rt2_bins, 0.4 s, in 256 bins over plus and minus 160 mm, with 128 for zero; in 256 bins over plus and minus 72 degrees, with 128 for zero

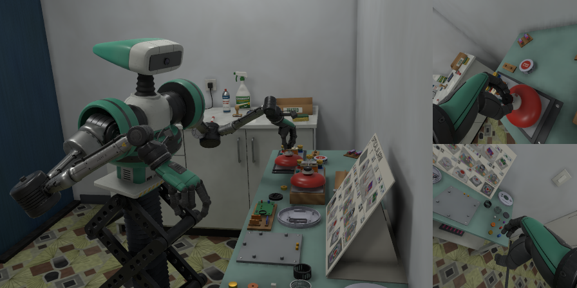R 430 -362 192, 0 0 -100, 100 9 0, 49, tips 15 14 124, 24 79 125, 6 79 125, -10 40 66, -21 39 60. L 354 541 98, -4 4 -100, -24 -97 -3, 22, tips 16 -28 125, 24 -65 125, 7 -66 125, -10 -43 55, -22 -42 51. Base. Camera 995 -1192 648, -48 83 -28, 88 48 -7

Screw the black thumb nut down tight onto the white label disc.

0 128 128 128 128 128 128 123 128 128 128 128 128 128 128 128 128 128 128 128 128 128 128 128 129 123 130 127 128 236 128 128 128 128 128 128 128 128 128 128 128 128 128 128 128 128 128 128
